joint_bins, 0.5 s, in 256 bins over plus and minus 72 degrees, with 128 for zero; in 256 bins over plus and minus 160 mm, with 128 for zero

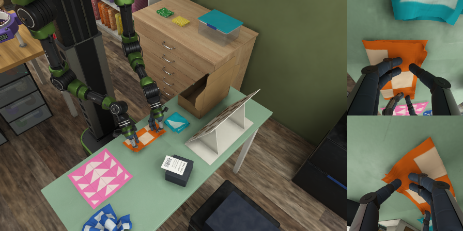R joints -20 -7 93 -36 -49 -111, 509 -113 24, 24 14 -96, -86 50 -14, 13, tips 0 -16 145, 12 15 146, -12 14 146. L joints -21 -3 90 -5 -37 -155, 509 34 24, 12 -25 -96, 99 -5 14, 13, tips 0 16 145, 12 -14 147, -12 -15 147. Torso joints 723. Base. Camera 1192 -524 1204, -45 46 -77, 70 71 2

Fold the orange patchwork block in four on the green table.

128 128 127 127 129 129 26 128 128 128 128 128 128 128 128 128 128 128 127 128 129 128 27 128 128 128 128 128 128 128 128 128 128 128 128 128
